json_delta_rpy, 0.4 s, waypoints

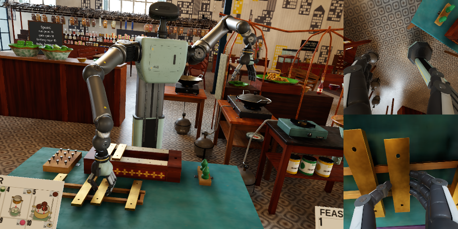R 575 -425 832, 1 1 -100, 40 91 1, 36, tips 0 -28 144, 23 26 146, 0 25 147, -23 25 147. L 313 464 1305, 0 0 -100, 0 -100 0, 126, tips 0 76 145, 23 -74 147, 0 -74 147, -23 -74 147. Base. Camera 1542 -545 1517, -87 39 -31, 38 92 9

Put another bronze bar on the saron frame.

{"right": {"position": {"x": 0.0, "y": 0.0, "z": 30.0}, "rotation": {"roll": -0.4, "pitch": 0.1, "yaw": -0.5}, "grip": 0.16, "thumb": {"thumb_x": 0.0, "thumb_y": 32.1, "thumb_z": -13.9}, "index": {"index_x": 0.0, "index_y": -12.4, "index_z": -3.5}, "middle": {"middle_x": 0.0, "middle_y": -19.0, "middle_z": -6.0}, "ring": {"ring_x": 0.0, "ring_y": -18.9, "ring_z": -6.0}}, "left": {"position": {"x": 0.8, "y": -0.2, "z": -0.2}}, "base": {"forward": -0.2, "left": 0.2, "turn_left": 0.0}}
